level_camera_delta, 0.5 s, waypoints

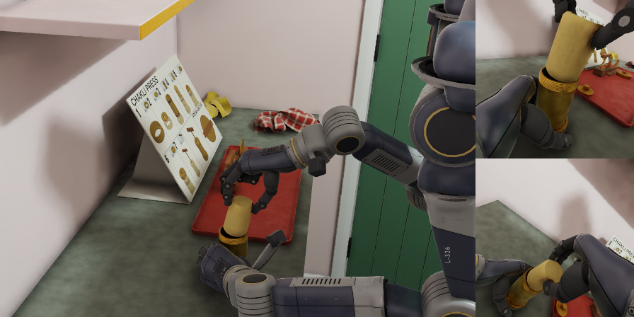R 25 537 918, -31 95 5, -94 -31 17, 37, tips 15 21 124, 24 73 125, 6 73 125, -10 41 61, -22 40 55. L 14 685 928, 26 61 75, 84 23 -49, 76, tips 15 -1 124, 21 -93 125, 4 -92 125, -12 -93 122, -27 -93 108. Base. Camera 1511, 1 44 90, 100 -3 0

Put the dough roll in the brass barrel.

R482506502495500468496t500503500i500499500m500499501r500499501l501499501 L500500500500500500501t500500500i500500500m500499501r500500500l500498500
